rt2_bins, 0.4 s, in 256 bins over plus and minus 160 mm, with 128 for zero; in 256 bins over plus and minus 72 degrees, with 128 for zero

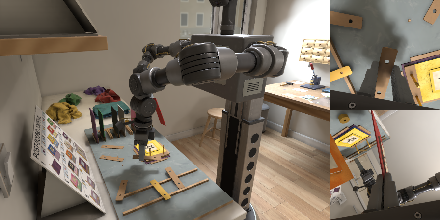R 346 -215 1009, 6 96 -28, -96 13 24, 1. L 543 114 906, 6 -3 -100, -49 -87 -1, 23. Base. Camera 790 785 1371, -43 -83 -36, -88 47 -1

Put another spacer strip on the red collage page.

0 130 175 111 151 156 107 255 70 145 145 127 130 164 255 128 128 128
